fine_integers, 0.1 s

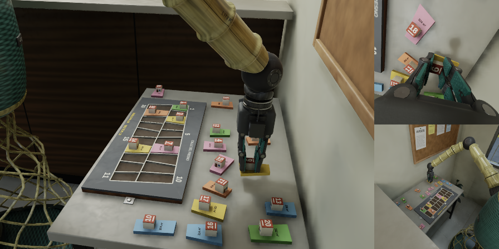R 772 -492 73, 0 0 -100, 94 -34 0, 23. Base. Camera 457 -1090 541, 22 84 -49, 97 -24 1
77197,-49204,7320,-25690,-18045,-10,2306,0,0,0

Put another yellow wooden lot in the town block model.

75681,-46877,8516,-28400,-13427,63,26,7,0,-2
